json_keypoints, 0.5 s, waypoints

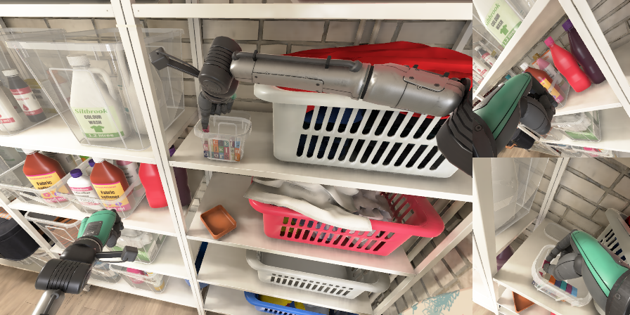R 549 179 1295, 15 28 -95, 98 8 18, 0, tips 15 37 125, 17 55 125, 6 44 68, -10 41 61, -21 40 55. L 388 412 1017, 46 19 -87, -80 -33 -50, 0, tips 21 -44 80, 18 -48 125, 6 -44 75, -10 -40 66, -22 -38 60. Camera 87 16 1529, 80 15 -58, 18 -98 0
{"right": {"points": [530.6, 145.2, 1408.6, 539.0, 178.4, 1293.1, 558.6, 179.9, 1296.7], "thumb": [14.9, 36.8, 125.0], "index": [16.5, 55.5, 125.5], "middle": [6.4, 43.6, 68.2], "ring": [-9.8, 40.9, 60.6], "little": [-21.0, 40.1, 54.8]}, "left": {"points": [333.1, 388.7, 1120.7, 380.3, 408.3, 1011.7, 396.3, 415.0, 1021.6], "thumb": [21.3, -44.2, 80.1], "index": [17.7, -47.7, 124.5], "middle": [6.1, -43.8, 74.5], "ring": [-10.1, -40.1, 66.1], "little": [-22.2, -38.4, 59.5]}}

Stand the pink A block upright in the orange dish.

{"right": {"points": [493.0, 160.7, 1423.8, 530.1, 179.2, 1310.7, 548.4, 179.7, 1318.6], "thumb": [15.7, 43.0, 123.3], "index": [16.9, 50.3, 124.7], "middle": [6.3, 43.5, 68.8], "ring": [-9.9, 41.2, 60.4], "little": [-20.6, 40.0, 54.7]}, "left": {"points": [333.1, 388.9, 1120.8, 380.2, 408.4, 1011.7, 396.2, 415.1, 1021.7], "thumb": [21.3, -44.4, 80.1], "index": [17.1, -47.3, 124.7], "middle": [6.0, -43.5, 74.7], "ring": [-10.1, -40.0, 66.6], "little": [-21.9, -38.2, 60.2]}}
